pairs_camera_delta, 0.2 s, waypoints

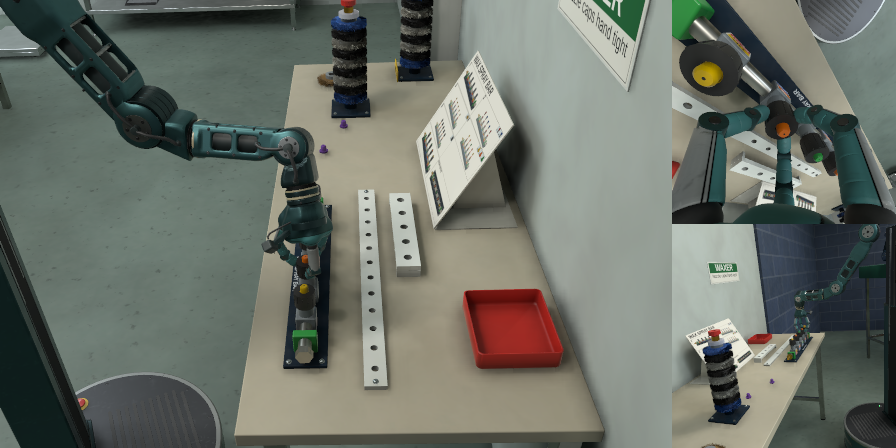R -59 72 1262, -4 68 73, -33 -70 63, 33, tips 0 -28 152, 19 11 151, -22 12 152. Base. Camera 895, -3 -81 -58

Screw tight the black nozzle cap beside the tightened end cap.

position x=+0 y=+0 z=-1 rotation rx=+1.1 ry=+23.8 rz=+17.3 grip=-15 thumb thumb_x=+0 thumb_y=+10 thumb_z=-4 index index_x=-13 index_y=-7 index_z=-6 middle middle_x=+15 middle_y=-9 middle_z=-7 | base forward=+0 left=+0 turn_left=+0.0
